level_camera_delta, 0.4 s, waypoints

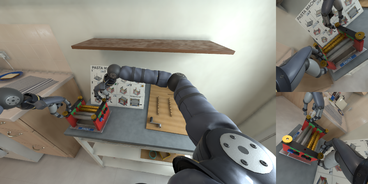R -218 405 431, 1 100 0, -97 1 23, 28, tips 14 25 124, 24 68 125, 6 68 125, -10 40 61, -22 39 55. L -400 405 325, 0 100 -1, -23 -1 -97, 29, tips 15 -25 124, 24 -69 126, 6 -69 125, -10 -40 64, -21 -39 57. Base. Head -33 39. Camera 546, 0 63 78, 100 0 0

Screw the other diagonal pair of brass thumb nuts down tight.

R500500501499416500499t501500500i500500500m500500500r500500503l500500504 L500500501500415500499t500499500i500500500m500500500r500500501l501500502 B500500500 E501500
